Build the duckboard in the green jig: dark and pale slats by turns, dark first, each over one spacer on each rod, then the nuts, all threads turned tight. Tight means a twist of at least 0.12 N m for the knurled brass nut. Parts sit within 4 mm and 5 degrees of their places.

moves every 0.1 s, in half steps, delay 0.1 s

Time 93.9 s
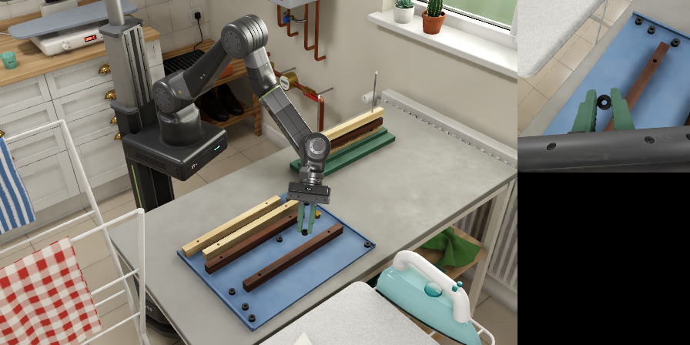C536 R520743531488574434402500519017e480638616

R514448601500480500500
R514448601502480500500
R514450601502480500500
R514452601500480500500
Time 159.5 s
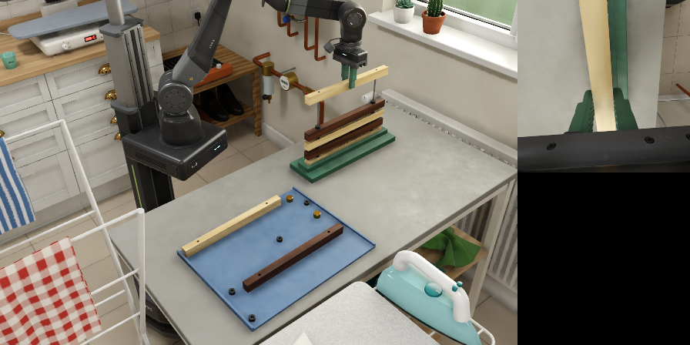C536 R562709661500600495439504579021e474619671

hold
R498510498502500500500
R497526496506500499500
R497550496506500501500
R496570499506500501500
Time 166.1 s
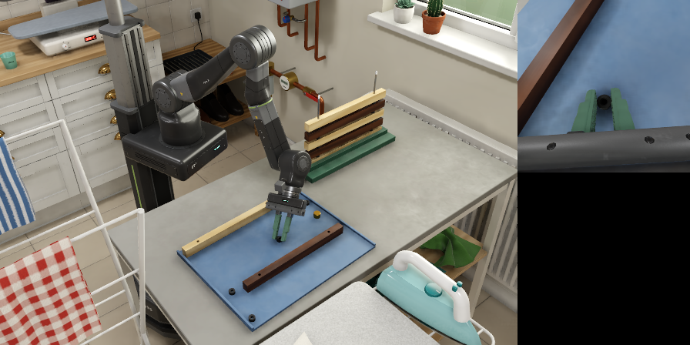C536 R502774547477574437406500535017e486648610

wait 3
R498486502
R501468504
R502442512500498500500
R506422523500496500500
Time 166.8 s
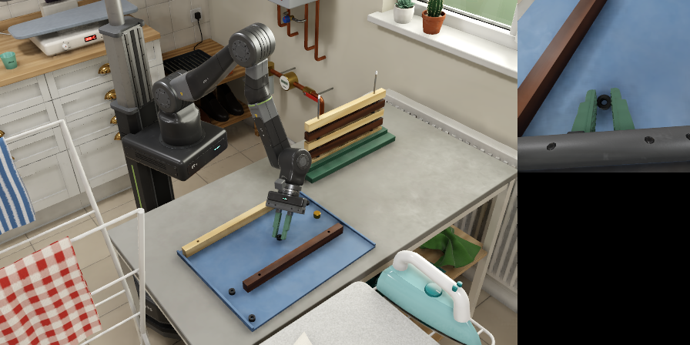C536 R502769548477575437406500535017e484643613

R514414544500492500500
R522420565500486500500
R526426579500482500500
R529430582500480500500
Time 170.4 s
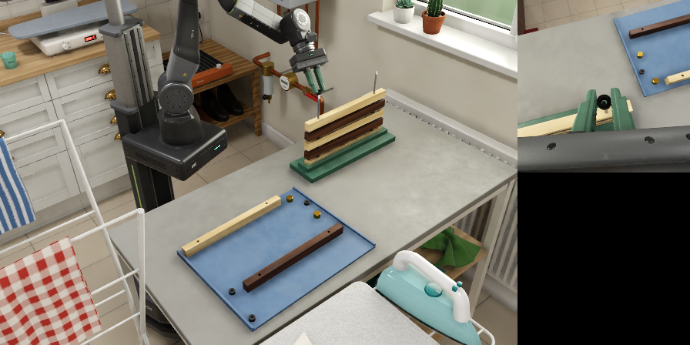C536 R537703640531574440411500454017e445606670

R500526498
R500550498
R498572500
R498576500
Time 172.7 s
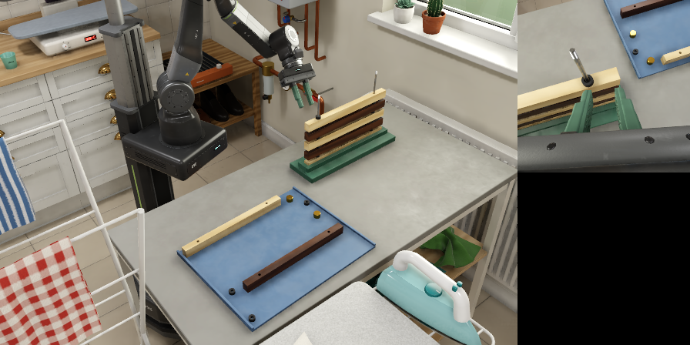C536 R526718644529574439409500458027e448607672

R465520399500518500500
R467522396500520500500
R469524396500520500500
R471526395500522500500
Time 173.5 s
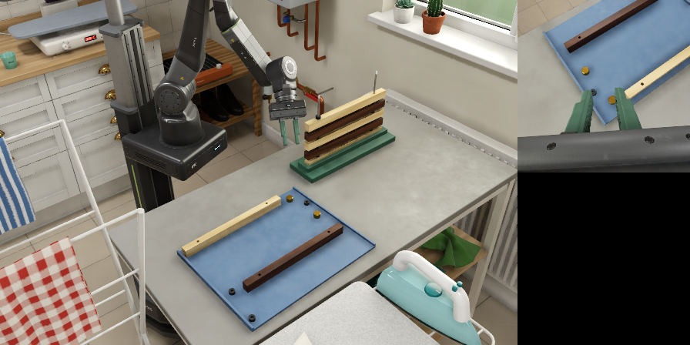C536 R513728601509574434401500486027e457611656

R473528397498526500500
R473528397498528500500
R473528397498528500500
R475528397498528498500
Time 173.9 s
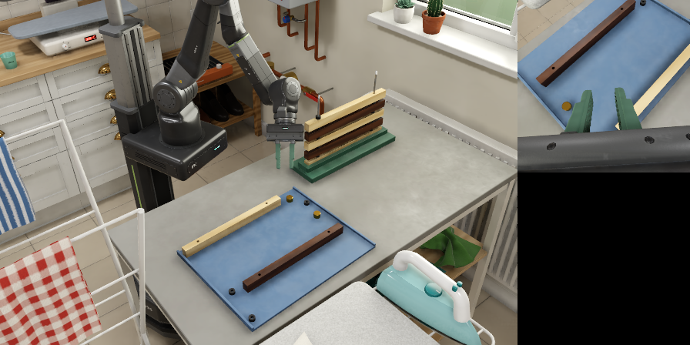C536 R507734578495575434400500507027e464616643

R475528397500528498500
R474528399500528500500
R474528399498528500500
R476528399498528500500
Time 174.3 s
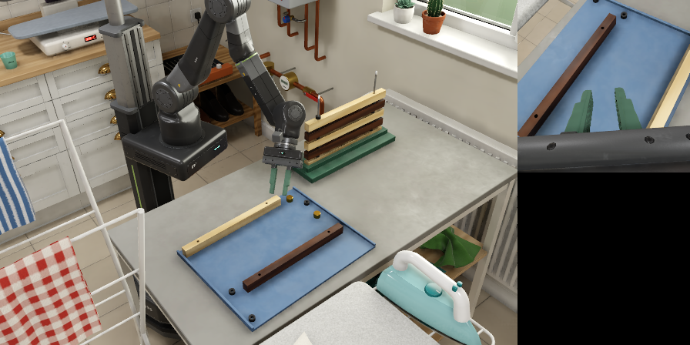C536 R501740556482575436404500527027e470624628

R476526399500528500500
R476526401500526500500
R476528401498526500500
R476528401498524500500
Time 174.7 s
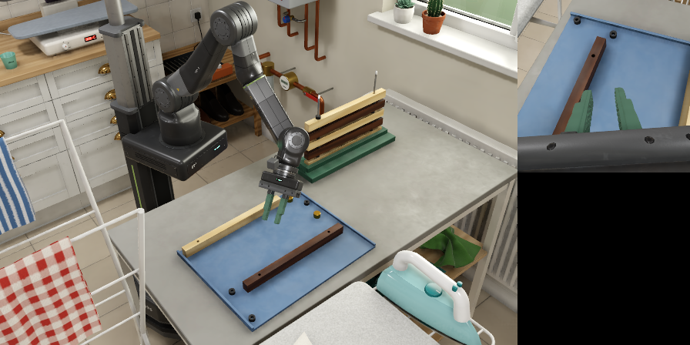C536 R496746534469575441411500546027e474634614

R476528399498524500500
R476528401498524500500
R476528401498522500500
R478526400498520498500
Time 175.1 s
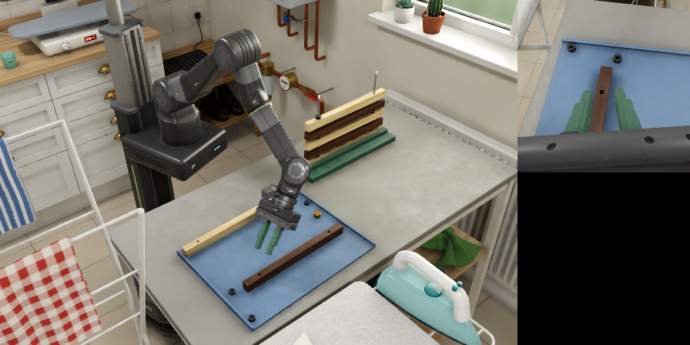C536 R491753512458574448421499562027e476649599

R478526400500518498500
R478526402500516500500
R479526406498514500500
R482526422498512500500
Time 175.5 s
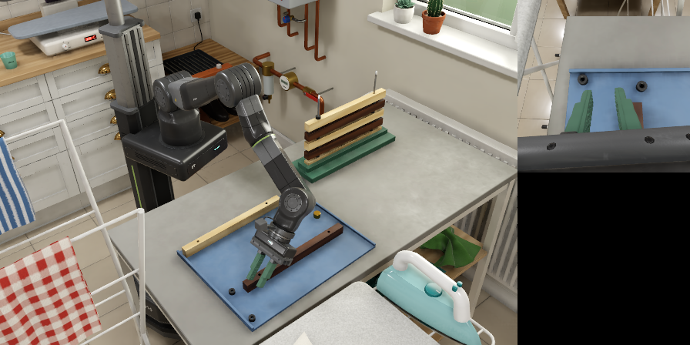C536 R485760488451575455432499573027e476673582

R485526440498508500500
R492524465498504500500
R498520486
hold
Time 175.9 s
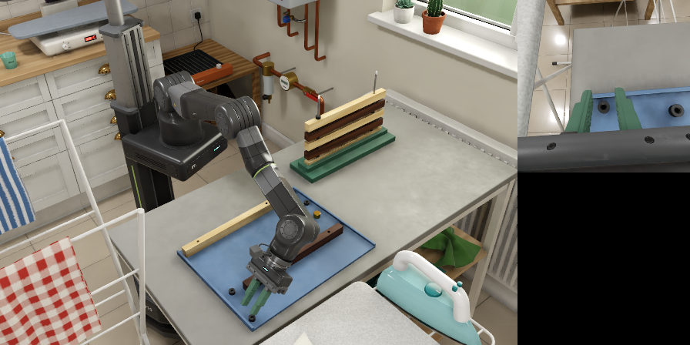C536 R482766476449575458436500577027e475687576

R500502502
hold
hold
hold
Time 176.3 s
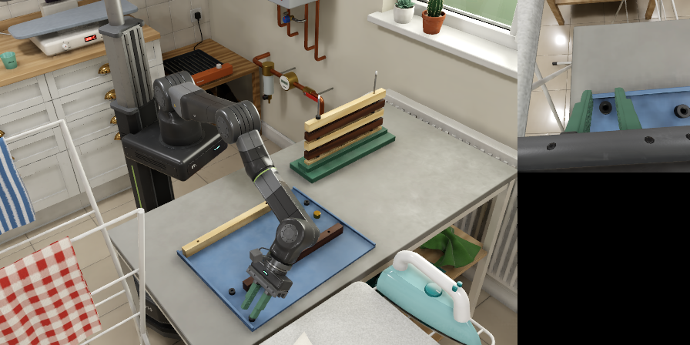C536 R482767476449574457436500577027e475688576

hold
R501496506
R501494508
hold
hold
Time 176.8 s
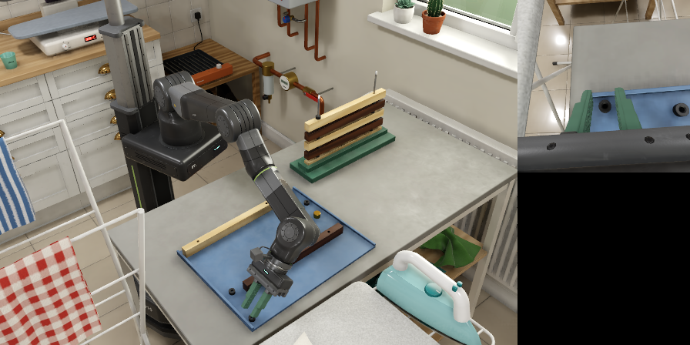C536 R483767476449574457436500577027e476687577

hold
R500510502
R500522502
R500528502
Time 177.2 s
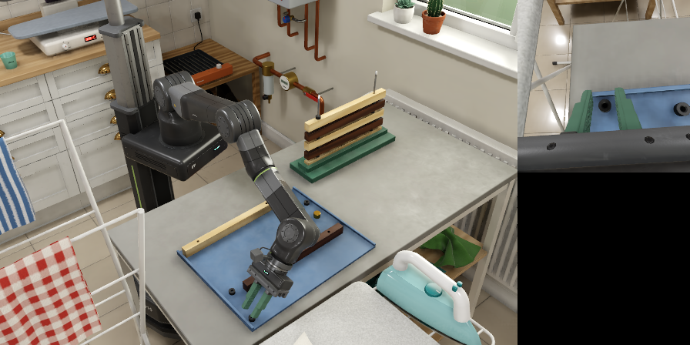C536 R483769476449574457436500577027e476688577

R500526502500500500473
R498518502
R498508502
hold
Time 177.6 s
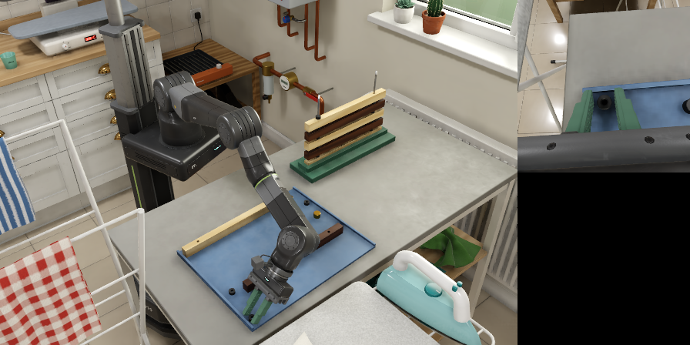C536 R483774476448574458436500577017e476692576

hold
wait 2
R501486504
R501470506
R504444513
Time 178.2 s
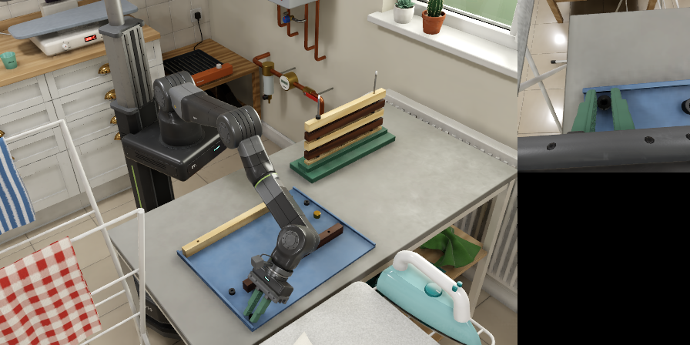C536 R483772476449574458436500577017e476692576

R511428526500498500500
R523430551500492500500
R536444575500488500500
R543454590500488500500
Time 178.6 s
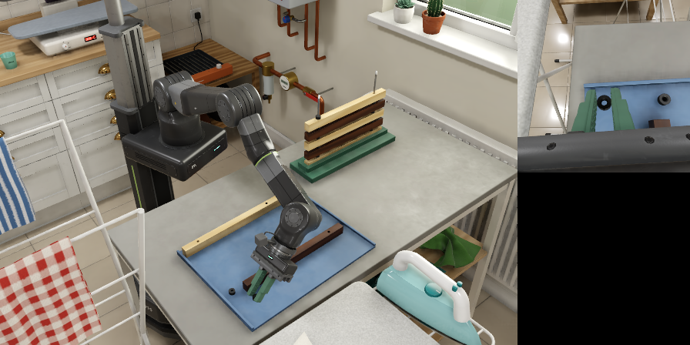C536 R488758486451574454432500573017e477671584

R545458593500486500500
R545460593500484500500
R545460593500484500500
R548462595502482500500
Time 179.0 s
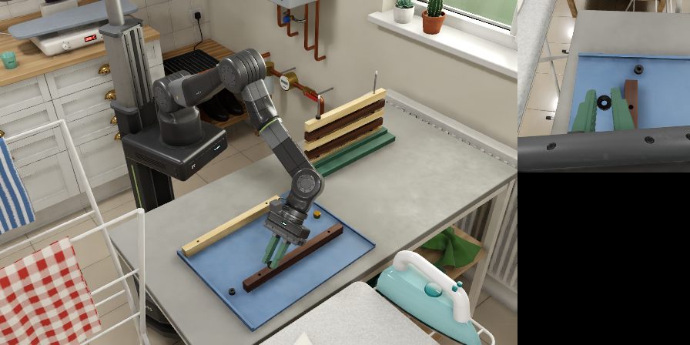C536 R497750504456574449425500566017e479658594

R547462593502482500500
R547462593500480500500
R547462593500480500500
R547462593500478500500
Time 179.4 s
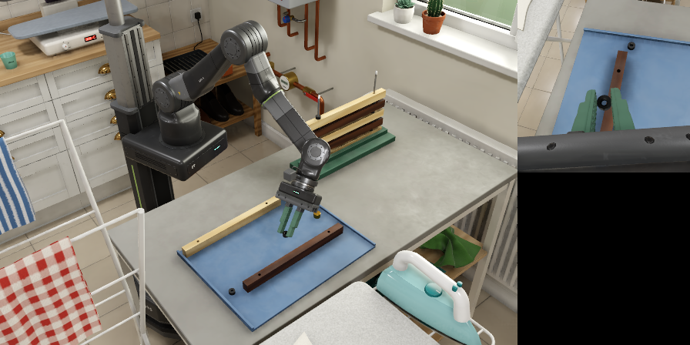C536 R507742524464574444416500554017e481644608

R547464593502478500500
R547464593502476500500
R547464593500476500500
R547466593500476500500
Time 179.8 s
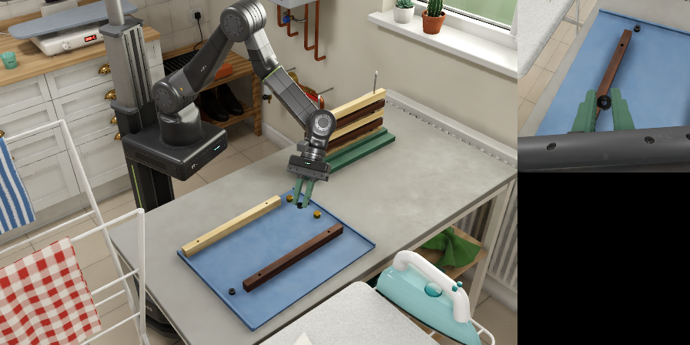C536 R518734544474574438408500539017e480633623

R548466595500476500500
R548466595500476500500
R550468595502474500500
R549470593502474500500
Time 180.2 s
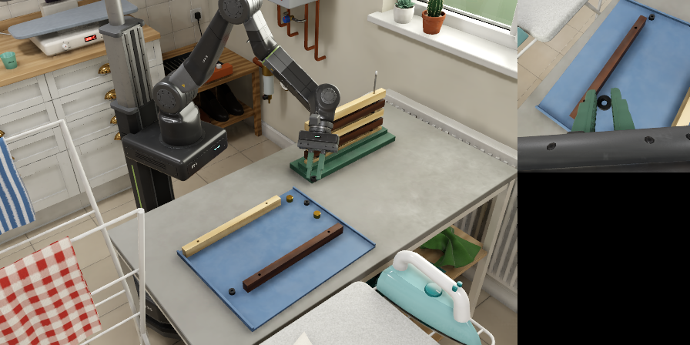C536 R530727567487574434402500519017e477624640

R548470595500474500500
R548468595500474500500
R548470595502474500500
R548472595502476500500
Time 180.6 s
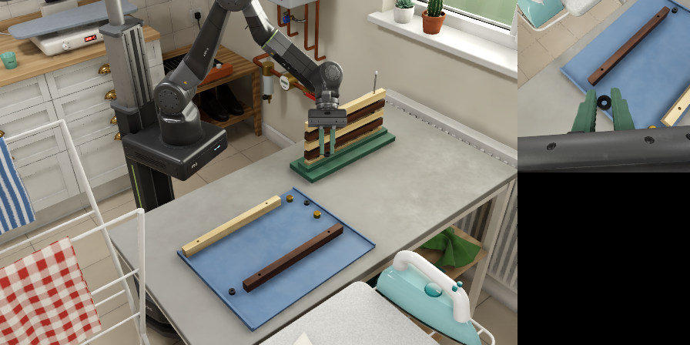C536 R540721585499574433400500502017e475621649

R548472597500476500500
R550472597500474498500
R550472595502476498500
R548474595502476500500
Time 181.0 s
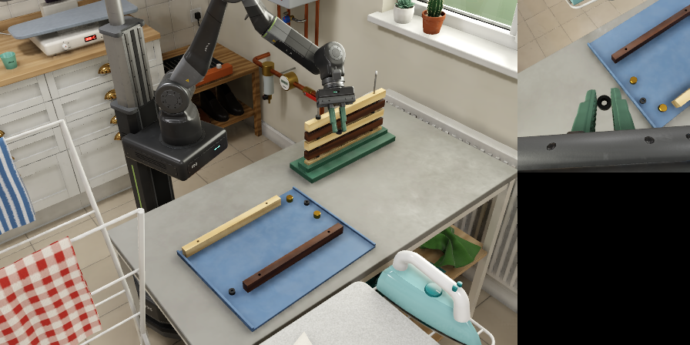C536 R551715606512574434401500483017e472618659

R548474597500476500500
R548474597500476500500
R546476597500478500500
R548476597500480500500
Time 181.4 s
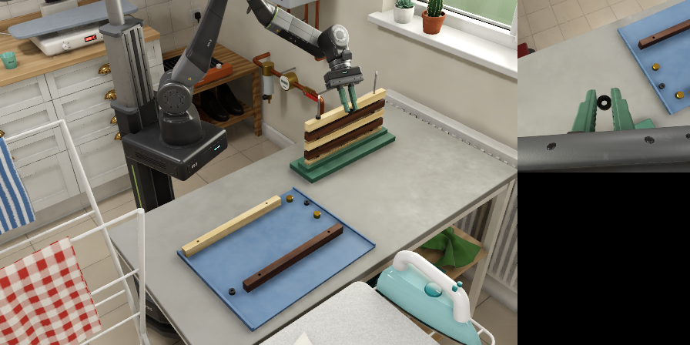C536 R562710627523574437406500466017e472618667

R548478597502480500500
R546478597502480500500
R546476597500480500500
R546476597500482500500
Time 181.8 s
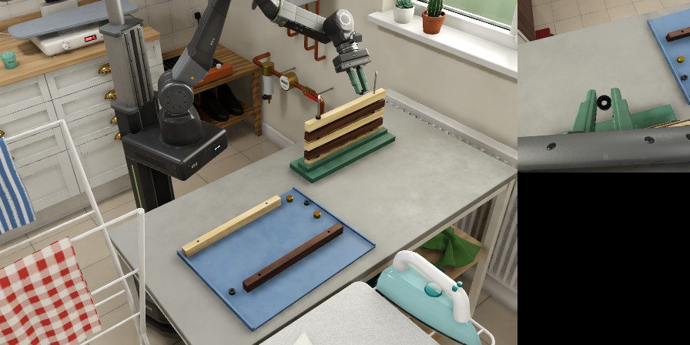C536 R573705648531574441412500452017e473619675

R546476597500484498500
R543478594502486498500
R543480590502486500500
R535484573500490500500
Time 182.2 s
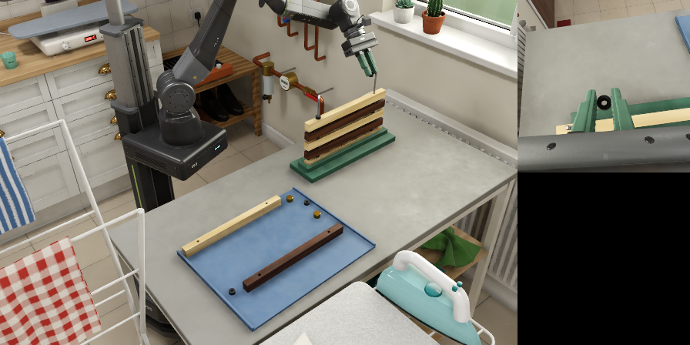C536 R583701669538574445418500443017e477623684

R526490556500494500500
R514502534
R504510513500498498500
R498508502
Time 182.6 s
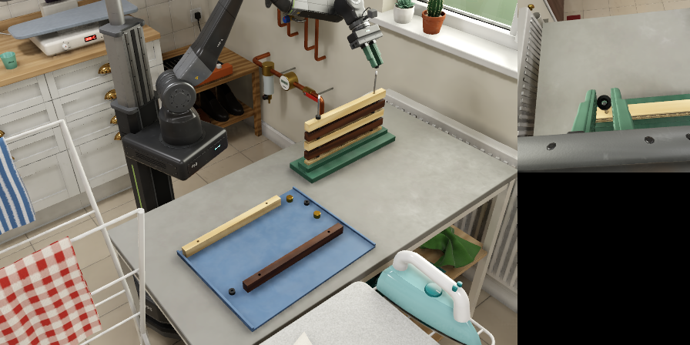C536 R589700680541574447421500439017e481628690

R496502501
hold
hold
R498498498
hold
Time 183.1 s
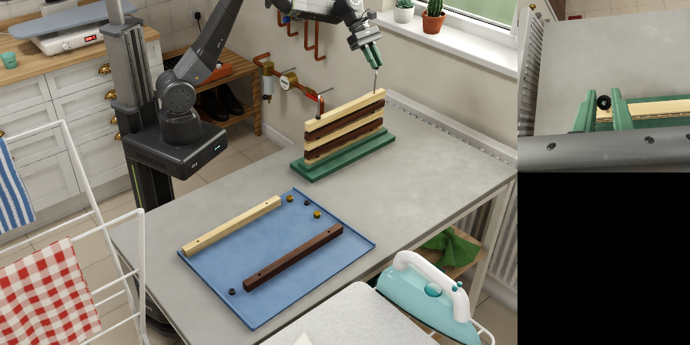C536 R589701680541574447421500439017e481628690

R497498496
R495498495
hold
hold
hold
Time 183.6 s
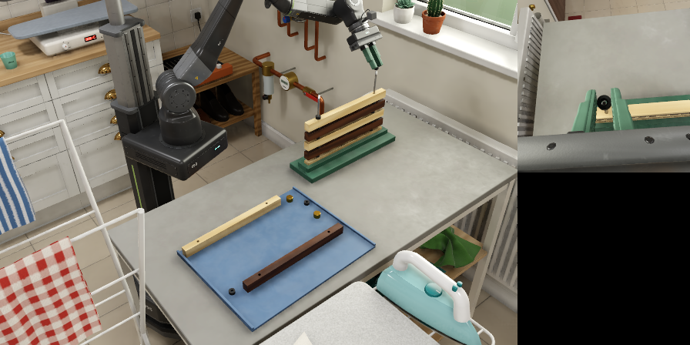C536 R588701680541574447421500439017e480627690

R500504498
R500510498
R500516498
R498526498
R496550499
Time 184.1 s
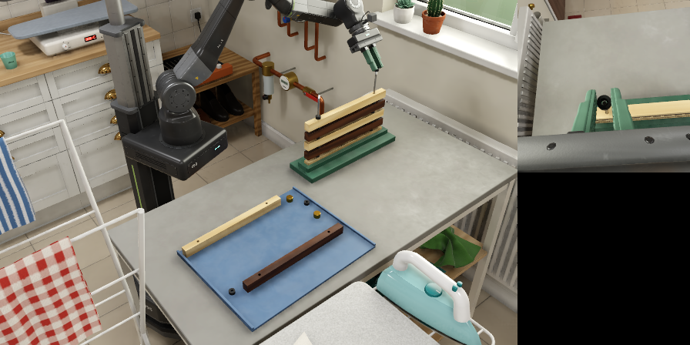C536 R589704679541574447421500439017e482629690

R496570499
R498574498
R498566498
R498546498
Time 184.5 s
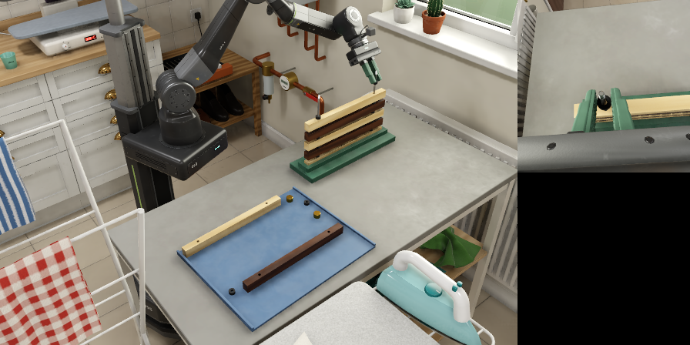C536 R589717679541574447421500439017e485632691

R496526499500500500510
R496512499
R498504500
R498500500
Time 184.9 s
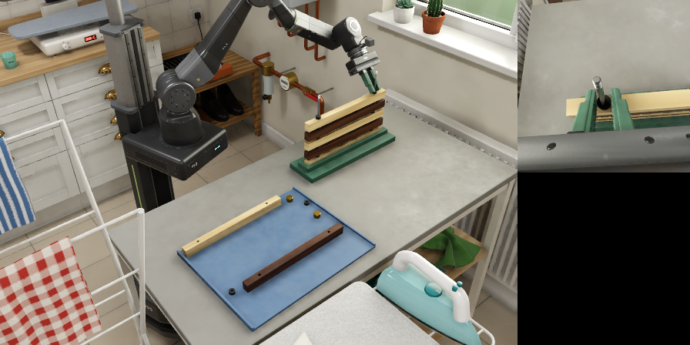C536 R589724679541574447421500439027e488635692

hold
hold
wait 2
R490492510
R479486520
